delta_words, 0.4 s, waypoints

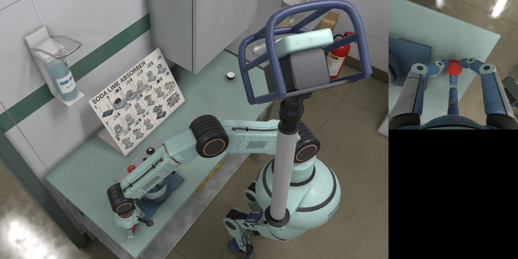R -233 1251 467, 0 100 0, -79 0 -62, 25, tips 0 -18 146, 18 11 146, -19 11 146. Base. Camera 1283, 0 80 60, 100 0 0

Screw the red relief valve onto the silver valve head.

R left 11 up 54 near 3 tipaway 4 ccw 6 tipright 3 close 15t500517491i478487487m521488488 B500500500
